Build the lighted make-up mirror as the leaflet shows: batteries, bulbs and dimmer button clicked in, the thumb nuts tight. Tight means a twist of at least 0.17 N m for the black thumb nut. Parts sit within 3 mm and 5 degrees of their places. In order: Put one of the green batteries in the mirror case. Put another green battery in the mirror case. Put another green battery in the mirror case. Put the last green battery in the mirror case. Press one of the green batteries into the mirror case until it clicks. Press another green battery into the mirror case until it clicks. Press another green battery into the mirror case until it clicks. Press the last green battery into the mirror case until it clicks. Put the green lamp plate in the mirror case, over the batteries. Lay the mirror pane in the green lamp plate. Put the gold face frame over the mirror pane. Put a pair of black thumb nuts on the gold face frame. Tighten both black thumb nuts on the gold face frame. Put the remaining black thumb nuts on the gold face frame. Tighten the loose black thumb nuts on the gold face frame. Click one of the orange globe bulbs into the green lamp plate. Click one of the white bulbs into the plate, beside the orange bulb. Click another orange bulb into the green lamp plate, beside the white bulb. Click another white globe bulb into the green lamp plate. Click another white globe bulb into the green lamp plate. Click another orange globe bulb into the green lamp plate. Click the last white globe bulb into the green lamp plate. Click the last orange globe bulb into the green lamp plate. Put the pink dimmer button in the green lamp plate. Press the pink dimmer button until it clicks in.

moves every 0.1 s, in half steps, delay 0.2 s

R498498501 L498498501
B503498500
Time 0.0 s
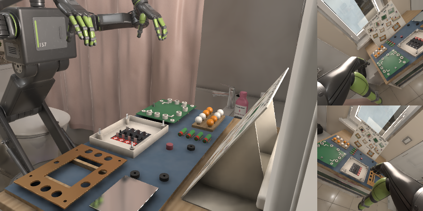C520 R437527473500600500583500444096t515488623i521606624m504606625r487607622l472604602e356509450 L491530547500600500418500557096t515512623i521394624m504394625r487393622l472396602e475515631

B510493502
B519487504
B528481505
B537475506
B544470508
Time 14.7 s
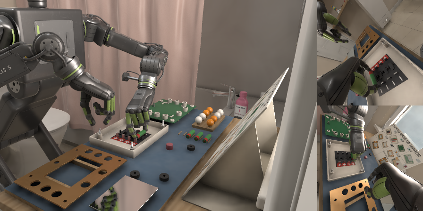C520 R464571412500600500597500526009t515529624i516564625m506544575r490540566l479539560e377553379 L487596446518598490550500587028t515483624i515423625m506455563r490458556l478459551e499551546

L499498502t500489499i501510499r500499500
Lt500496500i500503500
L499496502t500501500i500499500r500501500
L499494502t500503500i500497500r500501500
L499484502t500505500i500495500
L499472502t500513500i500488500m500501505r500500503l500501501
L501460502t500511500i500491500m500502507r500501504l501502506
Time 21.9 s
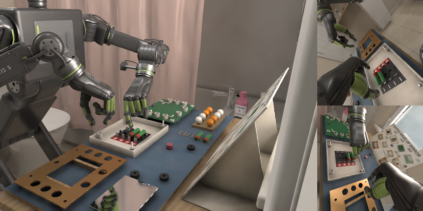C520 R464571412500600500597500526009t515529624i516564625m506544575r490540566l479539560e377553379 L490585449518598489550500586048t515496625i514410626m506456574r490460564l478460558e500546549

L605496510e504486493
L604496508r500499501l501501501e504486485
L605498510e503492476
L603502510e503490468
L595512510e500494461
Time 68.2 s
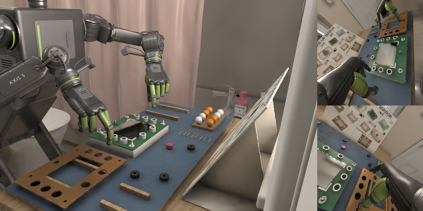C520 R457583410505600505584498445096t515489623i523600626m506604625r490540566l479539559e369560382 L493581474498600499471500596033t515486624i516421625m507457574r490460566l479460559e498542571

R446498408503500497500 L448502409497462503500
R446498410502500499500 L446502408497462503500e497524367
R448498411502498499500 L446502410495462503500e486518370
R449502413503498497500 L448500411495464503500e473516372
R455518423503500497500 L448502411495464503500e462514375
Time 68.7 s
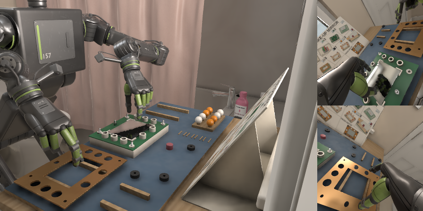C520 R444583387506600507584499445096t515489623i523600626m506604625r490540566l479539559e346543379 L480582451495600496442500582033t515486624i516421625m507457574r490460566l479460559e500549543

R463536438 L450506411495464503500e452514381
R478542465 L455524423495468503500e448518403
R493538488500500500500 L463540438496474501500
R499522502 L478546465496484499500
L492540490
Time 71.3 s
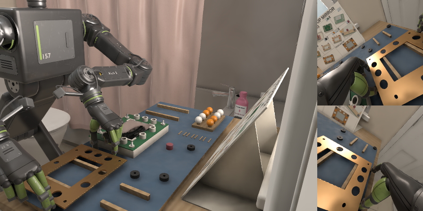C520 R436599369507599509584499446096t513489623i521601626m506604625r490540566l479539559e337533380 L462599420496599490415502552033t514486624i514421625m507457574r490460566l479460559e482558506

R506476516t507500500i505506498 L491474493e503478488
R506458516t508499500 L491456495t505500500e508464486
R507440519t510498500i507506498 L492436500i503501500e516448488
R513432527t511498500m501500500 L498428508i504502500e521442493
R527448547t511498500i508506498 L512444526t506500501e529456516
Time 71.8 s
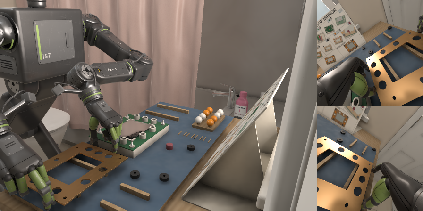C520 R436595370507599509583499445096t510491623i518602625m506605625r490540566l479539559e337531380 L462595419496599490414502551032t512486624i513420625m507457574r490460566l479460559e484552503

R540470567t512498500i508506498 L525468546t507500501e533480540
R547486577t513498500i509506498 L532484557i504502501e535494555
R549492580t513500500i509505498e555574496 L532490558t508500501i505503501e531498560
R548496582t514501500i510505498e563570499 L532492558t508500500e529498562
R549494580i511504498 L530492556e526498565
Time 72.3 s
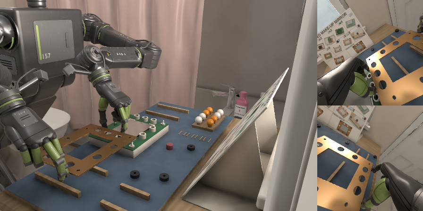C520 R442584380507599508583499445096t511491623i521605625m506605625r490540566l479539559e342539379 L469585429496599490414502551032t512485624i513420625m507457574r490460566l479460559e493544512

R548496582t515500500 L530494556t508501500i505503500e521498566
R548494582t515499500i510503498 L528494555t509501500e518498569
R549496584 L528494555i505504500e516494571
R549496584503498497500t513500500 L530492556t509500500
R549496584t512500500 L530492556
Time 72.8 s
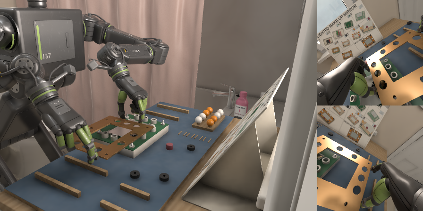C520 R454584397507599508583499445096t513492623i524605625m507605625r490540566l479539559e360555380 L481585446496599490414502550032t514486624i514420625m507457574r490460566l479460559e500544532

R548496584t511500500 L528494555t509500500i505503500
R548496584t508501500 L528494555
R547496579t508501500 L527496551t509499500
R536506564t508500500i508504498 L518506534i505502501e494494550
R521516545t506500500 L504514516e495500526
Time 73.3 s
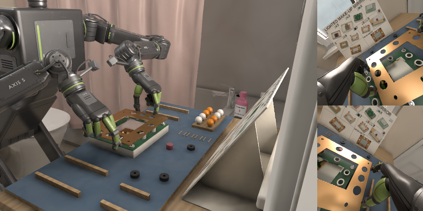C520 R465584414507599508583499444096t511493624i524604625m507605625r490540566l479539559e380565386 L492585464496599490414502550033t515487624i515421625m507457574r490460566l479460559e501542554

R510512530t508500500 L494508498e498502508
R505502520 Lt507498500
hold
L487494488i504501500
Ri509503498 Lt506497500
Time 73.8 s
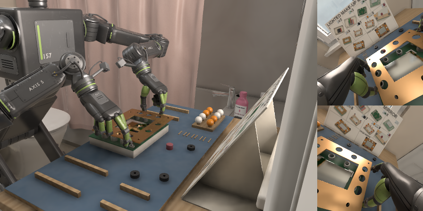C520 R470587421507599508583499444096t508494623i523605624m507605625r490540566l479539559e388569390 L497588471496599490414502550033t516487624i516422626m507457574r490460566l479460559e500541563

Ri509503498
Ri509503498 Li504501500
Ri509503498
Lt505497500
hold
Ri509504498
Li503501501
hold
Lt505498500
hold
R497500524t509498500 L483494495498506501500i504503500
R488504536502496499500i510502498 L478498506498508501500t505499500
R481506545502498499500 L472500513
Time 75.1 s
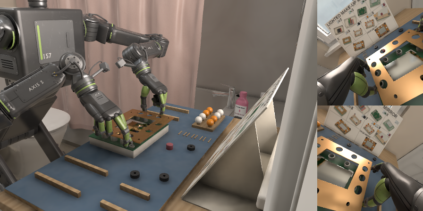C520 R470587421507599508583499444096t509495623i524607624m507605625r490540566l479539559e387569390 L497588471496599490414502550032t515485625i515420626m507457574r490460566l479460559e500541563

R481504547501498496500 L472500513498510501500
R487502538501498496500 L476498506i504502500
Rt509499500 L482496497
hold
Lt505499499
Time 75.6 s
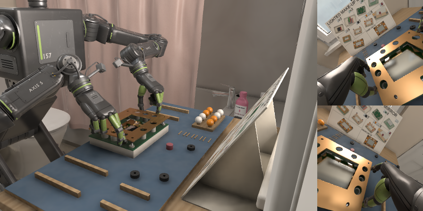C520 R465589428508599508581498441096t509494623i524606624m507605625r490540566l479539559e387572392 L494589476496599490415502553032t515486625i515421625m507457574r490460566l479460559e499542568

hold
L487496488
R502500515 L485500488
R502504515 L485504488
R502508515 L485508488t505498501
R504508516 L487508488
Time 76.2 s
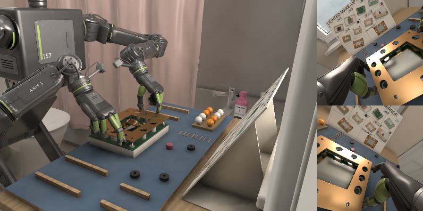C520 R465590427508599508581498441096t509494623i524606624m507605625r490540566l479539559e387572392 L494590476496599490415501553032t515486624i515421625m507457574r490460566l479460559e499542568

R504508516 L487508488
R504506516 L487504488
R504502516502494499500 L487500488t505499500
Ri510504497
hold
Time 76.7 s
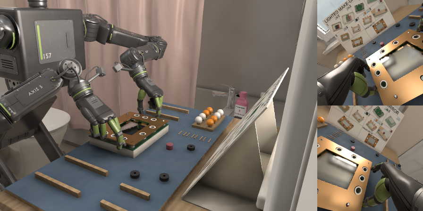C520 R465593427508599508581498441096t509494623i524606624m507605625r490540566l479539559e385573393 L493593476496599490415501553032t515485625i515421625m507457574r490460566l479460559e498544568

hold
R504502516 L487498488
R504506516 L487502488i504503500
hold
R502500515
hold
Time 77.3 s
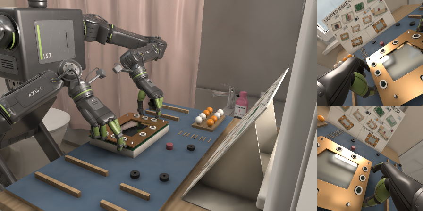C520 R465594427507599508581499441096t509494623i524606624m507605625r490540566l479539559e385573393 L493594476496599490415501552032t515486624i515421625m507457574r490460566l479460559e498545568

hold
R496498505 L492496498
R493496496 L498494508
R490490491 L501486513
R490478491t501500500i505504497 L503478513t501499500
R491462493t503499500i504504497e502480484 L503462511t497500500i500500501
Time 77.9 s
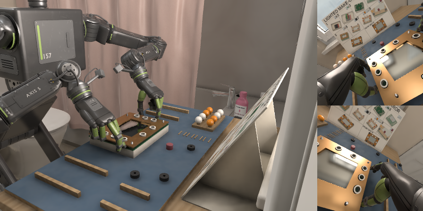C520 R464594426507599509582499442096t514494623i528606624m507605625r490540566l479539559e383573392 L494594477495599489415501553032t518485625i517421625m507457574r490460566l479460559e497544570

R495452495t499496500i495501499 L502452507t496501500i498498500
R499466498i492499500 L501464502i497498500e506476502
R498488499t500497500 Lt498501500
Rt502498500i496501500 Li498499500
Rt500499500
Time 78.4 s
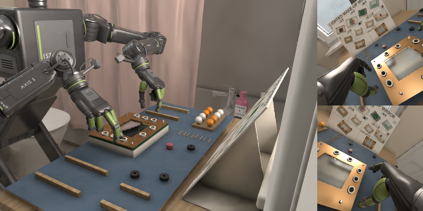C520 R463586425508599509582498443096t516491623i527603625m507605625r490540566l479539559e384569389 L495586479495599489416502555031t516485625i517421626m507457574r490460566l479460559e498539573

Rt498500500
hold
R498498499 L498498499
hold
R498498499
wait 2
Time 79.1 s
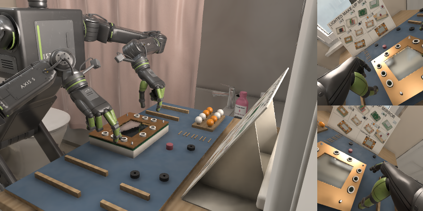C520 R463585424508599509582499443096t515489623i523604625m507605625r490540566l479539559e384569389 L495586479495599489416501555032t515486625i515421626m507457574r490460566l479460559e498539573

Lt500501500i500499500
Lt500506501i502492501m499499511
Lt500516501i505483501m498487534
Lt500522499i506479499m499456547
Lt500519498i506482498m501442537
Lt500511498i504490498m502459516
Lt500505499m501475502
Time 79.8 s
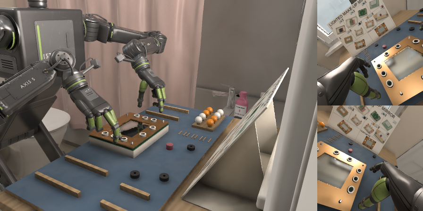C520 R463585424508599509582499443096t515489623i523604625m507605625r490540566l479539559e384569389 L495586479495599489416501555074t515504625i520401626m505431619r490460566l479460559e498539573

Lm500490499
hold
hold
hold
hold
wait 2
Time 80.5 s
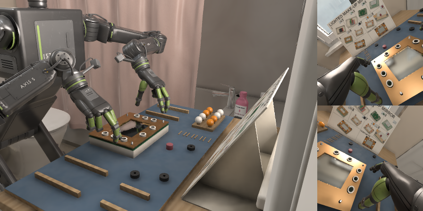C520 R463585424508599509582499443096t515489623i523604625m507605625r490540566l479539559e384569389 L495586479495599489416501555096t515512623i523394624m506394625r490460566l479460559e498539573

R502492484500496500500t500509501i500494501m500494500 L500492485500502500500t500489501i501508501m500506500
R510486465498490499500t500515501i500487500m500488500 L503486468500504500500t500483501i501515501m500512500
R518488434498482501500t500514500i500488500m500488500 L506488439502508499500t500485501i500514501m500512500
R524496411497474503500t500511500i500490499m500488500 L511494416502514499500t500487500i500511500m500512500
R528498400497472503500t500513500i500488500m500488500 L511496401503516497500t500486500i500511500m500512500
R528498398496472501500t500514500i500487500m500488500 L511496401503516497500t500487500i500511500m500512500e511494408
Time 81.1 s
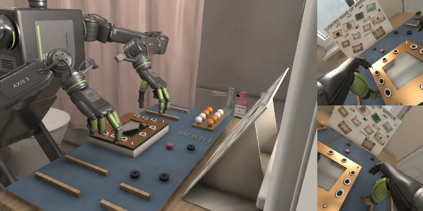C520 R466584414506599509588499452073t515504624i523591625m507593625r490540566l479539559e380565386 L496584470494599491419501559073t515496624i524409626m506406625r490460566l479460559e500539566

R528496398496470501500t500513500i500488500m500488500 L511498401503516497500t500488500i500511500m500512500
R530496400496470501500t500509500i500490500m500488500 L512496404503514497500t500492500i500511500m500512500
R530496400496472501500t500503500i500498500m500498500r500500499 L510498403503514497500t500498500i500506500m500507500
R530498400496472501500t500501500i500497500m500497500r500499500 L512498402501516496500t500498500i500504500m500505500
R529498402494470498500t500504499i500497499m500497499r500500499 L512498402501516498500i500502500m500501500
